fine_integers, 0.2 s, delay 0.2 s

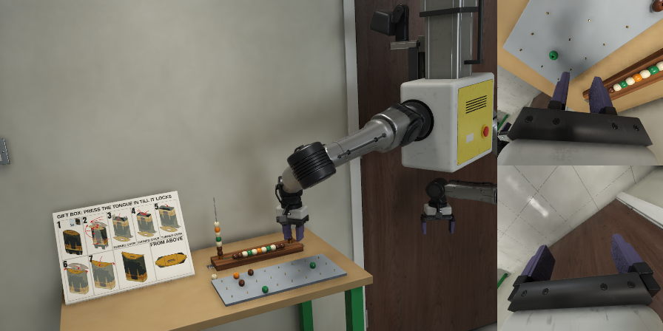R 140 -220 721, 0 0 -100, 78 62 0, 94. L 321 432 879, 0 0 -100, 96 26 0, 34. Base. Camera -705 1537 1503, 72 -65 -24, -69 -72 -9
14014,-22009,72066,-13661,-28285,-69,9400,32115,43189,87886,19054,24963,-15,3396,0,0,0

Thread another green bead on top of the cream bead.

14043,-21995,72064,-13662,-28289,-67,9400,26691,41556,83359,19069,24953,-81,3396,5,-1,-2
